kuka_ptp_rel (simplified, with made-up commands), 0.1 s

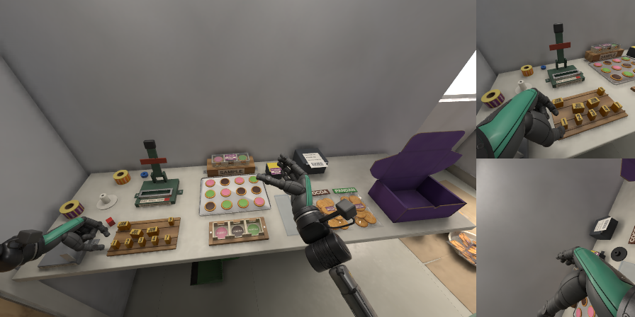R joints -22 15 -9 132 -36 -14 144, 455 -142 274, 71 68 17, 70 -71 -9, 96, tips 15 -12 123, 21 106 124, 4 106 125, -13 107 122, -28 104 102. L joints -31 81 1 102 119 -19 -10, 413 361 66, 3 -52 -85, -100 -4 0, 13, tips 15 -27 125, 15 -66 125, 6 -44 74, -10 -40 66, -21 -39 59. Torso joints 326. Base. Camera 109 -9 594, 77 -9 -63, -11 -99 1

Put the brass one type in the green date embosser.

R: PTP_REL {A1 0.05, A2 0.03, A3 0.01, A4 -0.05, A5 0.04, A6 -0.01, A7 0.01}
L: PTP_REL {A1 7.01, A2 -0.49, A3 -7.09, A4 -0.22, A5 -3.51, A6 0.39, A7 2.69}
L: GRIP(12.2)
